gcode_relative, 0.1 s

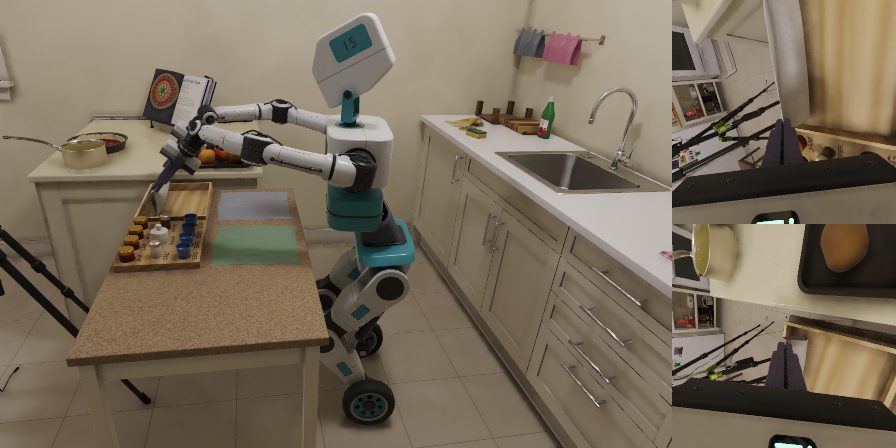R 761 -213 129, 64 9 -76, -76 -10 -65, 2. L 729 23 129, 64 9 -76, -76 -11 -65, 2. Base. Camera 179 1539 744, -5 -90 -44, -100 3 4

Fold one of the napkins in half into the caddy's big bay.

T1 G91 G1 X-3.7 Y-0.5 Z-3.2 A0.0 B0.0 C0.0 S0.0
T2 G91 G1 X-3.7 Y-0.7 Z-3.1 A0.0 B0.0 C0.0 S0.0
